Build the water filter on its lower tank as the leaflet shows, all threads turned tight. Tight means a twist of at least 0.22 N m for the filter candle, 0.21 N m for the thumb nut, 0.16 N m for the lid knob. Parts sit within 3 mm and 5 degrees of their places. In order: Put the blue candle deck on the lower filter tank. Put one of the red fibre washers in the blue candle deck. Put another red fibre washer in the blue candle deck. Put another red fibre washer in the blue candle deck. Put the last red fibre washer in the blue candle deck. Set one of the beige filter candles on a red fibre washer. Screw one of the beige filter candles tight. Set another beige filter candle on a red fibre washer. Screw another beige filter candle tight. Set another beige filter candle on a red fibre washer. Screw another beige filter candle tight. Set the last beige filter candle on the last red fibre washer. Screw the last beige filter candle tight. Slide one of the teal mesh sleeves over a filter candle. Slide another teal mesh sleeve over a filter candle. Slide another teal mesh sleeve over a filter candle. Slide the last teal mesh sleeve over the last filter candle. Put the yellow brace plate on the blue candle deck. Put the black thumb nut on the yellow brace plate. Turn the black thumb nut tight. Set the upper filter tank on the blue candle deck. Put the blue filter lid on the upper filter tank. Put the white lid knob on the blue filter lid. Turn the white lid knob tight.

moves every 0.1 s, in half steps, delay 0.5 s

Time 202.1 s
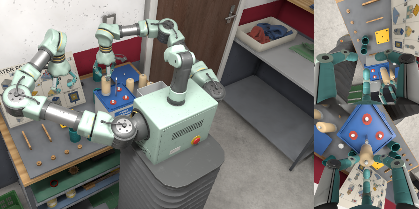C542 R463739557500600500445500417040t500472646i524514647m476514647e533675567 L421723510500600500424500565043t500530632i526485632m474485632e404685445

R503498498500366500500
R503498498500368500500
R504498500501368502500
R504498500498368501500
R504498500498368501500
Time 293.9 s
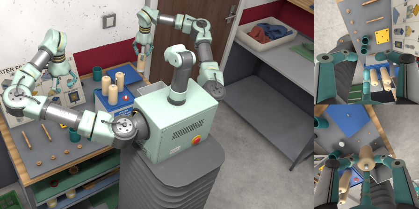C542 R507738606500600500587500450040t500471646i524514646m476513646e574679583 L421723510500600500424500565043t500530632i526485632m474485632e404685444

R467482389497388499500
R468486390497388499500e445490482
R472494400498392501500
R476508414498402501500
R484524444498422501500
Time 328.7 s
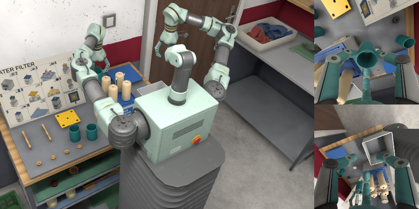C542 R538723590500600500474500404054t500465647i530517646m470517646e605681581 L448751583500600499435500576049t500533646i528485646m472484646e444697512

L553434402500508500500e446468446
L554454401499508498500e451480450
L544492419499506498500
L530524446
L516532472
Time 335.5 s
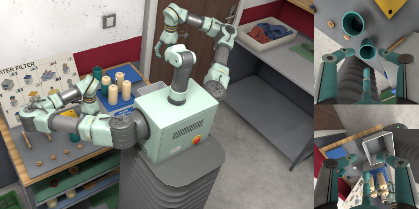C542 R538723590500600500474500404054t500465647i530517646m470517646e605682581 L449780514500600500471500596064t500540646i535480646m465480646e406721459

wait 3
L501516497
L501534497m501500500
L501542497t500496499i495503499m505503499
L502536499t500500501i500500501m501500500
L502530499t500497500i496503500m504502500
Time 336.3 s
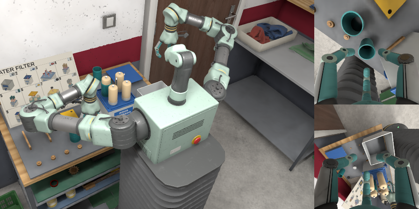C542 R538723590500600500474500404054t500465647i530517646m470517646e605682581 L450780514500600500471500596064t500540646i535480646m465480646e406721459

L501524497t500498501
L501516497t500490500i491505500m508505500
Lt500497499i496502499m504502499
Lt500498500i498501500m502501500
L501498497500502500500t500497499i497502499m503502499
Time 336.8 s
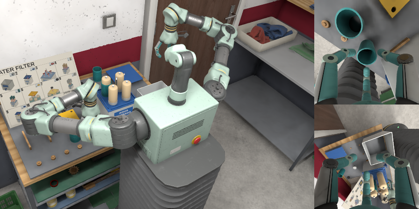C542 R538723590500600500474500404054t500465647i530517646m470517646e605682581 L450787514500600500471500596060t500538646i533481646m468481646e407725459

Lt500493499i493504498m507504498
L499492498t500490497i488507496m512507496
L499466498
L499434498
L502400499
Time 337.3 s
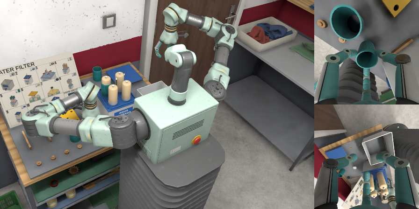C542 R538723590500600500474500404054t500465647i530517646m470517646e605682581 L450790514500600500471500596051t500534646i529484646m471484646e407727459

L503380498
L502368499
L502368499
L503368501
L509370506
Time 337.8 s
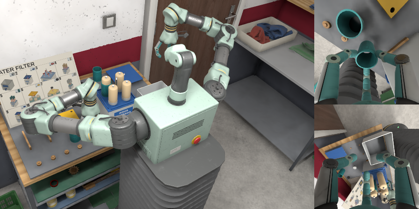C542 R538723590500600500473500404054t500465647i530517646m470517646e605682581 L450783514500600500472500596048t500532646i528484646m472484646e407724459

L518372517500504500500
L529378529500506500500
L543388547500510500500
L554398558500510500500
L563410569500512500500
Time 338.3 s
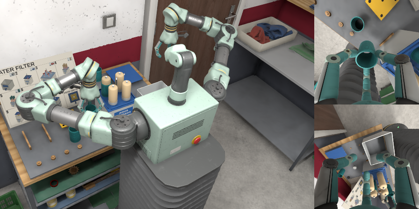C542 R538723590500600500474500404054t500465647i530517646m470517646e605682581 L450754515500600500472500596048t500532646i528484646m472484646e405707461

L568420573500514500500
L570426577500514500500e571448586
L566436574500514500500e573454577
L553472559502510499500
L536510539502508499500
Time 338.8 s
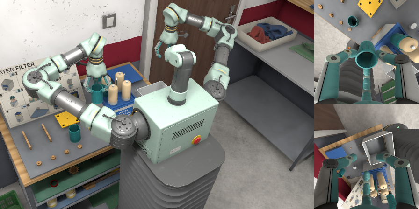C542 R538723590500600500474500404054t500465647i530517646m470517646e605681581 L457731523500600500477500597048t500532646i528484646m472484646e411688472

L518524517
hold
hold
hold
hold
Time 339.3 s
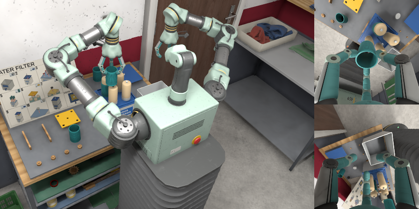C542 R538723590500600500473500404054t500465647i530517646m470517646e605682581 L473716541500600499487501599048t500532646i528484646m472484646e426676490

hold
hold
L498500497
L497500495
hold
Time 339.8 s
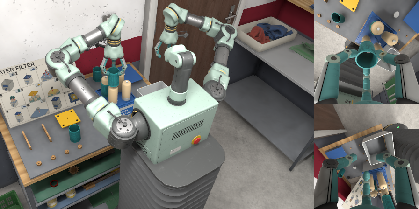C542 R538723590500600500474500404054t500465647i530517646m470517646e605682581 L474719542500600500489500599048t500532646i528484646m472484646e427678493

hold
hold
L500506496
L500516493t500492498m511505496
L498522492
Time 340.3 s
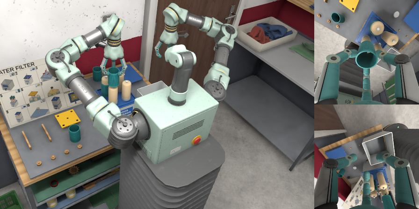C542 R538723590500600500473500404054t500465647i530517646m470517646e605682581 L474719542500600500489500599048t500532646i528484646m472484646e427679493

L498522492
L499518494
L500516496
L501516497
L501524497
L500542496
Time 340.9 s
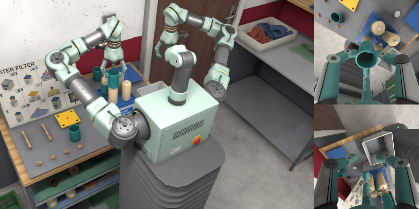C542 R538723590500600500474500404054t500465647i530517646m470517646e605682581 L474722542500600500489500599048t500532646i528484646m473484646e426680493

L500560496
L498572497
L498578497
L500574496
L500566496
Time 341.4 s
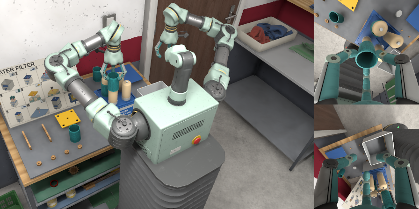C542 R538723590500600500474500404054t500465647i530517646m470517646e605682581 L474727541500600500489500599048t500532646i528484646m473484646e425684493

L501550497
L500536496
L501520497
hold
hold
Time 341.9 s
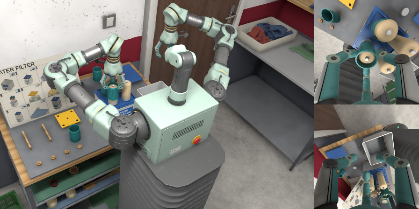C542 R538723590500600500473500404054t500465647i530517646m470517646e605682581 L473743541500600500489500599048t500532646i528484646m473484646e423695493

L500498496
hold
Lt500494499i491504498m508505498
Lt500498499i497501499m503502499
Lt500501500i501500500m499500500
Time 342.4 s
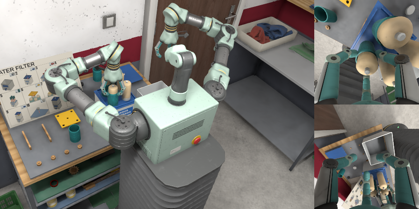C542 R538723590500600500474500404054t500465647i530517646m470517646e605682581 L473751541500600500489500599048t500532646i528484646m473484646e423701493

Lt500502500i502499500m498499500
L501494497t500503500i503498500m498498500
L501468497t500503500i503498500m498498500
L498434497e507462503
L494402494t500502500m498499500
L487396487t500504500i503498500m496498500
L462438469
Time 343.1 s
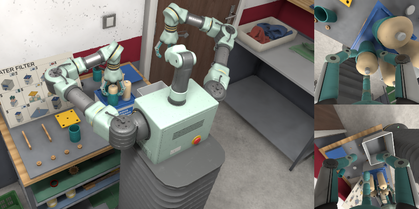C542 R538723590500600500473500404054t500465647i530517646m470517646e605682581 L473751541500600500489500599051t500534647i529484646m471483646e423701493

L435496451
L415546437500498500500
L408566434
L411570435500498500500
L415570437498498501500
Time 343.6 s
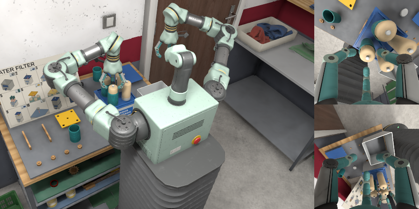C542 R538723590500600500474500404054t500465647i530517646m470517646e605682581 L473739541500600500489500599058t500537647i532482646m469481646e423691492

L417568436498496501500
L418568438
L418572438
L420578441500498500500
L431588448
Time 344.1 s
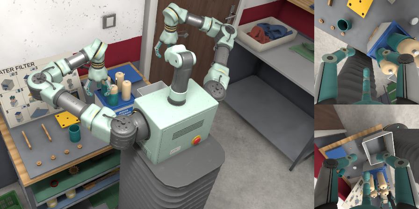C542 R537723590500600500474500404054t500465647i530517646m470517646e605682581 L455744529500600500488500599064t500540647i534480646m466480646e411696475

L447596460
L468592475
L484576486
L494546494
hold
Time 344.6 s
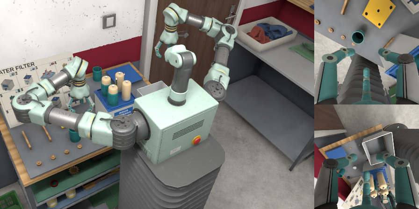C542 R538723590500600500473500404054t500465647i530517646m470517646e605682581 L437760515500600500486500599064t500540647i534480646m466480646e403705453

hold
hold
hold
L502498499
L503498501
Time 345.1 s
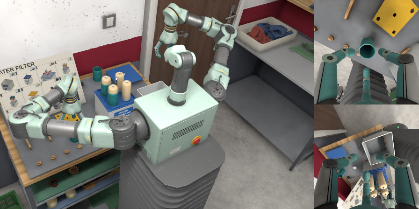C542 R538723590500600500473500404054t500465647i530517646m470517646e605682581 L429779510500600499486501599064t500540647i534480646m466480646e402715445

hold
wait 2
L503516498
L504534500t500499500i499500500
L504542500500498500500t500496499i495503499m505503499
L502534499t500499500i500500501m500500501
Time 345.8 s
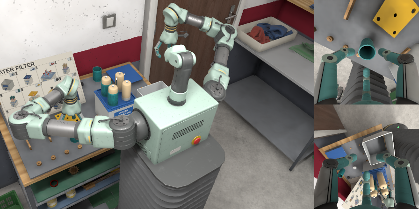C542 R538723590500600500474500404054t500465647i530517646m470517646e605682581 L429780510500600500485500599064t500540647i534480646m466480646e402716445

L503528498t500497500i496503500m504503500
L503522498t500497501i498501501
L503516498t500490500i496502500m508505500
Lt500495500i496502500m504502500
L499500498t500495500i495503500m504502500
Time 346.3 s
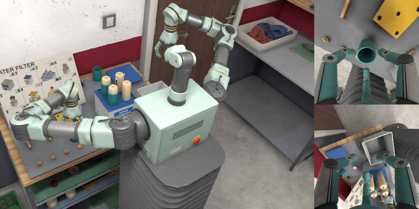C542 R538723590500600500474500404054t500465647i530517646m470517646e605682581 L429786510500600499485501599060t500538646i532481646m467481646e403718445

L499498498500502500500t500498499i497502499
Lt500494498i493504498m506504498
L501492497t500491497i489507496m511506496
L502464499m511507496
L502430499i489507496
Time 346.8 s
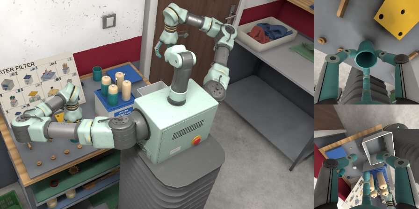C542 R538723590500600500474500404054t500465647i530517646m470517646e605682581 L430790510500600500485501599050t500532647i530483647m472484647e403721445

L503396501
L507378503
L514372512500496500500
L525372525500494500500
L538382540500492500500
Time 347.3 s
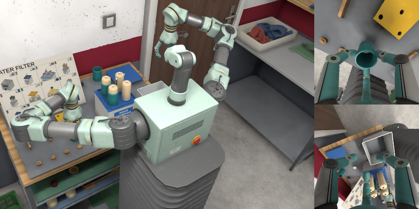C542 R538723590500600500473500404054t500465647i530517646m470517646e605682581 L429787510500600499485501599048t500531646i529483647m473484646e403720445

L549390554500490500500e517446578
L558400565500488500500e527450594
L565408573500488500500e536454605
L567414576500486500500e543452605
L570416577500486500500
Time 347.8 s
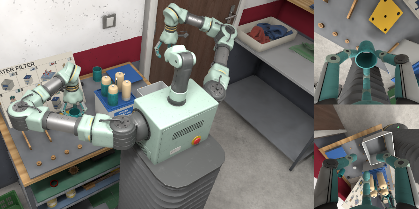C542 R538723590500600500474500404054t500465647i530517646m470517646e605682581 L431763512500600500484500599048t500531646i528483646m473485646e402707448

L569418575500486500500
L569416575500486500500
L569416575500486500500
L569416575500486500500
L569416575502486499500
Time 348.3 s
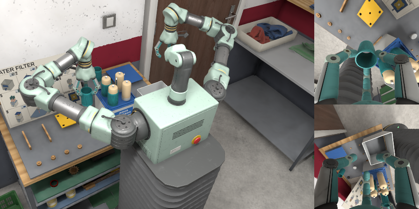C542 R538723590500600500474500404054t500465647i530517646m470517646e605681581 L445739529500600500474500596048t500531646i528483646m473485646e408695468

L567416576503486501500
L568420578503484501500
L570434577501484502500
L566480570500486500500
L554528558502488499500
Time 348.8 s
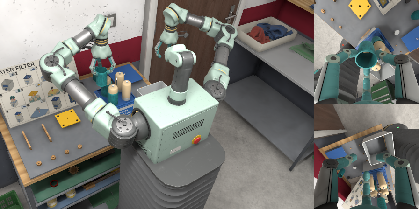C542 R538723590500600500474500404054t500465647i530517646m470517646e605681581 L459722545500600499464501593048t500531646i528483646m473485646e422681488

L532564537
L514570515e501564528
L501548502e495546515
L500522496
hold
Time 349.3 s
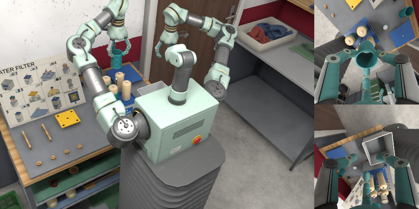C542 R538723590500600500474500404054t500465647i530517646m470517646e605681581 L477708565500600499453501588048t500531646i528483646m473485646e444668503

hold
hold
hold
hold
L497498495
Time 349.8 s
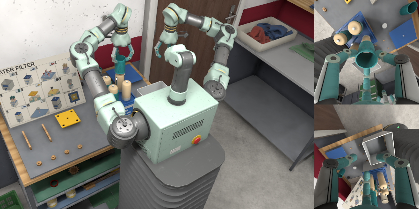C542 R537723590500600500474500404054t500465647i530517646m470517646e605682581 L479719568500600500451500587048t500531646i528483646m473485646e446678508

L496498493
L496498493
hold
hold
L500498496
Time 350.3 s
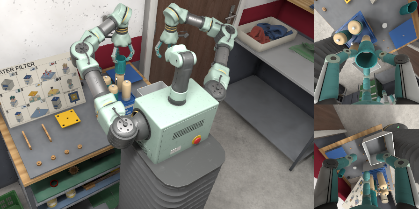C542 R538723590500600500473500404054t500465647i530517646m470517646e605682581 L480719568500600500451500587048t500531646i528483646m473485646e446678508

hold
L500502496
L500510496
L501518495
L502522496
L501520497
L501518497
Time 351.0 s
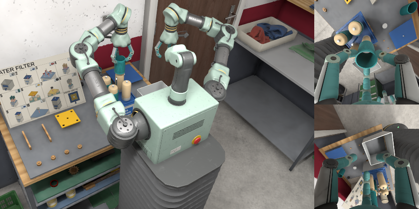C542 R538723590500600500474500404054t500465647i530517646m470517646e605682581 L479719568500600500451500587048t500531646i528483646m473485646e445678508

L500516496
L500518496
L500528496
L500546496
L500564496
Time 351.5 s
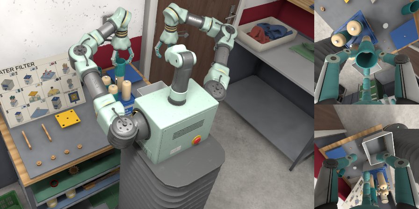C542 R538723590500600500473500404054t500465647i530517646m470517646e605682581 L479724568500600500451500587048t500531646i528483646m473485646e445681509

L500574496
L500578496
L500572496
L500562496
L500546496
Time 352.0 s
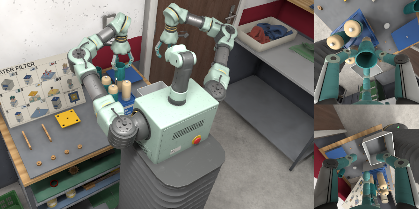C542 R538723590500600500474500404054t500465647i530517646m470517646e605682581 L479731568500600500451500587048t500531646i528483646m473485646e443685509

L501532497i490507496m511505496
hold
hold
L500498496
hold
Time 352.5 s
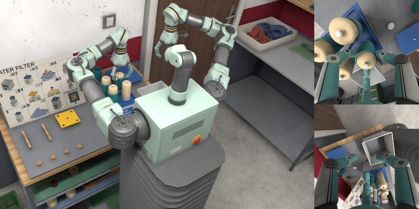C542 R538723590500600500474500404054t500465647i530517646m470517646e605682581 L479747568500600500451500587048t500531646i528483646m473485646e441697509

hold
Lt500495498i494504498m506504498
Lt500499500i499501500m501501500
Lt500501500i501499500m499499500
L498494497t500502500i502499500m498499500
L498472497t500504500i503498500m497498500e509486506
L501442497m497498500e509470504
L501414497t500503500
L501400497t500502500m498499500
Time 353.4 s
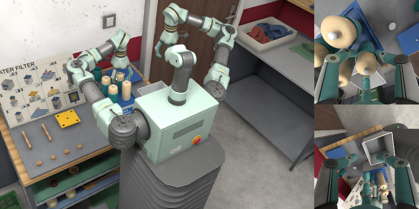C542 R538723590500600500473500404054t500465647i530517646m470517646e605682581 L479751568500600500451500587049t500532646i530484646m473484646e440700509

L500408496m498499500
L501424495
L500452496
hold
hold
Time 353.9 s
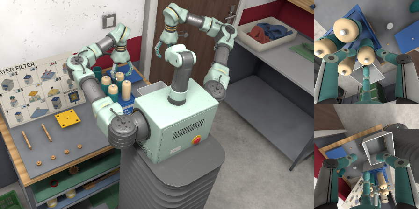C542 R538723590500600500474500404054t500465647i530517646m470517646e605681581 L479741568500600500451500587057t500537647i533482646m469482646e441695510

hold
hold
hold
hold
L502496496
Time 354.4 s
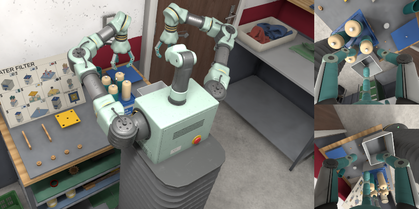C542 R538723590500600500474500404054t500465647i530517646m470517646e605682581 L479728568500600500451500587059t500538647i533482646m468481646e443684509

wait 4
B500500505
B500500515
B500500526
B500500536
B500500545
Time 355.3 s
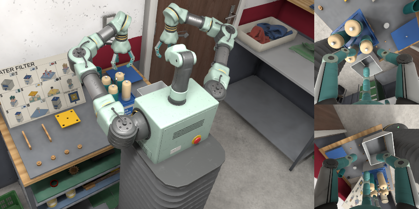C542 R538723590500600500474500404054t500465647i530517646m470517646e605681581 L480728568500600500451500587059t500538647i533482646m467481646e443684509

B500500554
B500500562
B500500569
B500500574
B500500578
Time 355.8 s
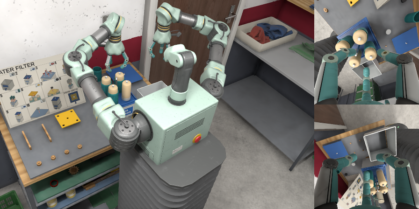C542 R529723590500600500480500402054t500465647i530517646m470517646e597681585 L472728564500600500445500584059t500538647i533482646m467481646e440684502

B500500580
B500500582
B500500581
B500500580
B500500576
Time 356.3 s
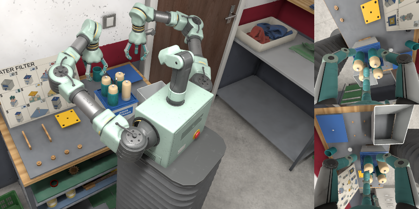C542 R495723581500600500506500400054t500465647i530517646m470517646e565681594 L447728541500600500425500566059t500538647i533482646m467481646e432684477

B500500572
B500500566
B500500559
B500500550
B500500541
